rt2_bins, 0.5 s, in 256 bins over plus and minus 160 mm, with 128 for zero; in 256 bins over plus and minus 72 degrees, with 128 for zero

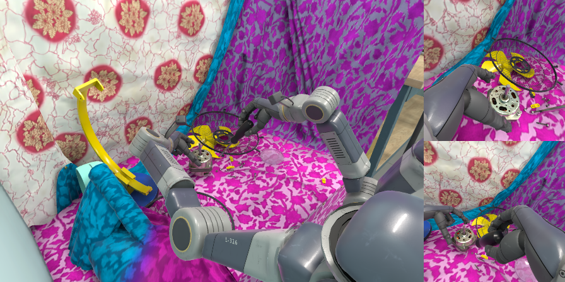R 546 -94 205, 41 36 -84, 88 -40 26, 22, tips 15 27 124, 24 64 125, 6 63 125, -10 43 56, -21 38 54. L 682 2 82, -28 -58 -77, -91 42 0, 94, tips 15 7 124, 23 -103 125, 6 -101 125, -10 -40 66, -21 -39 60. Camera 73 441 675, 61 -52 -59, -66 -75 -2

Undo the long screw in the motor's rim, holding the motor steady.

0 134 147 111 128 128 111 237 128 128 128 128 128 128 128 128 128 128 128 128 128 128 128 124 117 113 128 128 128 4 128 128 128 128 128 128 128 128 128 128 128 128 128 128 128
